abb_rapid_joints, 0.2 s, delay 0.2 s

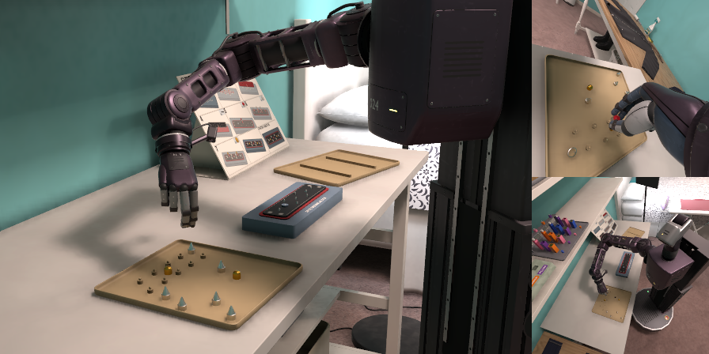R joints 70 64 -91 108 105 -49 -55, 409 -167 93, 1 0 -100, 5 100 0, 8, tips 13 29 105, 20 48 106, 6 50 106, -9 34 52, -18 34 47. Torso joints 693. Base. Camera 625 892 475, -31 -91 -27, -95 32 0
MoveAbsJ [69.5,63.6,-90.8,108.3,105.1,-48.9,-55.1], vmax, fine, tool0;
g_MoveTo 7.7;
Set_thumb [13.3,28.8,105.1];
Set_index [20.2,48.4,106.0];
Set_middle [5.6,49.8,105.8];
Set_ring [-8.5,34.2,52.2];
Set_little [-18.3,33.8,46.9];
Set_torso [693.4];
Set_base [0.0,0.0,0.0];

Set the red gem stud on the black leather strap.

MoveAbsJ [63.7,81.6,-90.6,120.2,107.8,-47.5,-64.9], vmax, fine, tool0;
g_MoveTo 0.0;
Set_thumb [13.4,32.3,104.1];
Set_index [19.9,46.8,105.6];
Set_middle [5.5,47.2,104.7];
Set_ring [-8.7,34.3,52.9];
Set_little [-17.5,33.0,48.6];
